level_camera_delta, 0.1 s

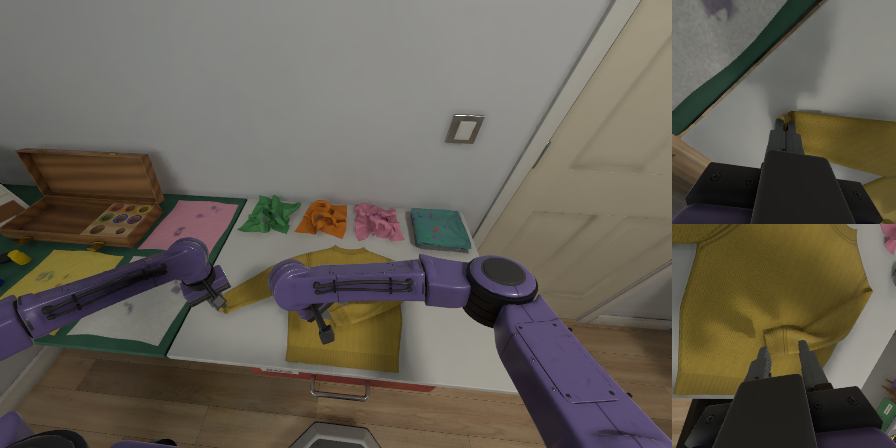R -5 588 286, 35 91 23, 76 -42 49, 41. L -320 641 321, 0 100 1, 81 0 58, 4. Base. Head 6 46. Camera 1455, 0 72 70, 100 0 0

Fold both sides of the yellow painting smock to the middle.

R492481499499503502503 L500504500500500500502 B500500500
